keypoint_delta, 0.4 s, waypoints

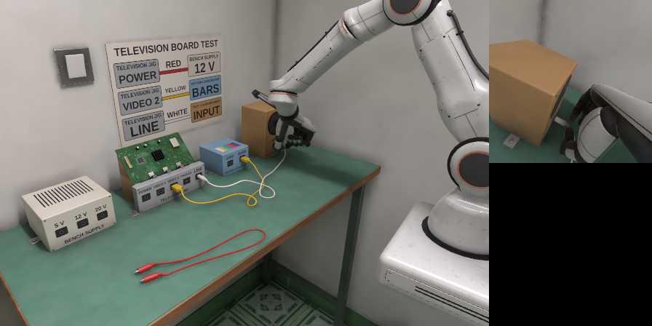R 145 473 1160, -19 97 18, 70 0 72, 5, tips 25 48 154, 25 86 157, 9 62 105, -14 57 93, -30 55 84. Base. Camera 508, 0 41 91, 100 0 0

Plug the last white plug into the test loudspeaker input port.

R500509500498499497504499503t500500500i500501500m500500501r500500500l500500500
